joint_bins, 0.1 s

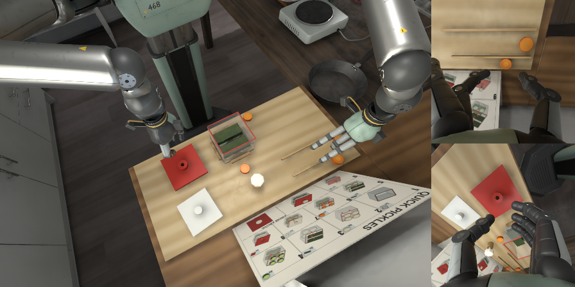R joints 111 40 -117 125 -70 6 19, 429 -183 167, 0 0 -100, -89 46 0, 30, tips 0 -25 145, 23 23 146, 0 23 146, -23 23 147. L joints 99 26 -126 58 -66 26 30, 663 296 118, -2 -4 -100, 8 100 -4, 51, tips 0 37 145, 23 -103 129, 0 -31 147, -23 -103 129. Torso joints 806. Base. Camera 777 -138 761, -43 11 -90, 44 89 -10

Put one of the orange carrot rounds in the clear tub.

128 128 128 128 128 128 128 60 128 128 128 128 128 128 128 128 128 128 128 128 124 124 126 120 130 131 126 92 128 126 128 128 128 128 128 126 128 128 128 128 128 128 128 128
